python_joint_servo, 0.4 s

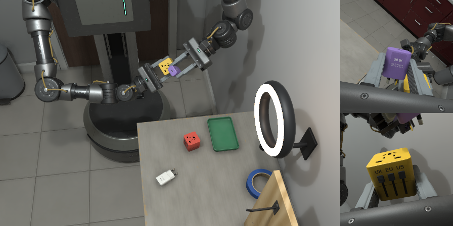R joints 50 4 -88 92 14 28 -86, 374 233 988, -18 87 47, 72 44 -53, 49. L joints 141 16 145 125 75 22 -69, 460 241 1048, 25 -83 -50, -87 -42 26, 37. Torso joints 653. Camera 1278 119 1948, -58 7 -82, 12 99 0
right.servo_j([0.871, 0.062, -1.535, 1.601, 0.240, 0.487, -1.502])
right.gripper.move(0.049)
left.servo_j([2.452, 0.278, 2.528, 2.182, 1.301, 0.379, -1.198])
left.gripper.move(0.037)
torso.move(0.653)

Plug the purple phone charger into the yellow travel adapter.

right.servo_j([0.870, 0.063, -1.535, 1.600, 0.241, 0.488, -1.502])
right.gripper.move(0.039)
left.servo_j([2.460, 0.431, 2.562, 2.332, 1.307, 0.357, -1.078])
left.gripper.move(0.000)
